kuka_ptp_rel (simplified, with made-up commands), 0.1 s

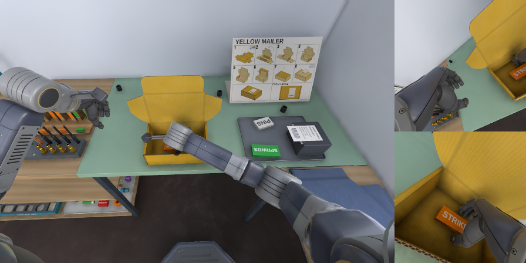R joints -1 43 -62 74 6 -77 61, 533 57 781, -1 1 -100, 100 0 -1, 60, tips 15 9 124, 21 84 125, 4 85 125, -13 85 122, -28 87 110. L joints 61 62 -62 108 48 -90 27, 506 282 979, 1 1 -100, -100 0 -1, 34, tips 15 -22 125, 21 -71 126, 4 -71 125, -13 -72 122, -27 -74 109. Torso joints 545. Base. Camera 109 -2 1400, 62 -3 -78, -4 -100 0

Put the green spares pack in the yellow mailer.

R: PTP_REL {A1 0.03, A2 0.16, A3 0.16, A4 0.42, A5 0.13, A6 -0.49, A7 -0.17}
R: GRIP(60.6)
L: GRIP(33.8)
